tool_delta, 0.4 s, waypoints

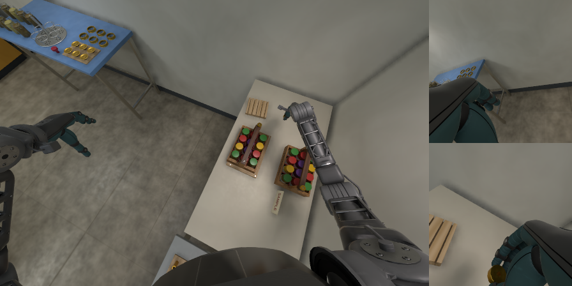R 418 730 429, 0 100 0, 57 0 82, 20, tips 15 28 124, 24 63 125, 6 62 125, -10 43 55. L -411 431 178, 0 100 0, 18 0 -98, 96, tips 15 12 123, 21 -106 124, 4 -106 125, -13 -107 122. Base. Camera 1722, 0 94 34, 100 0 0

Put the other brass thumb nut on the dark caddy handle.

R499500500500500500485t500513497i499492498m500495498r500500500 L501501501500500500500 B404568525
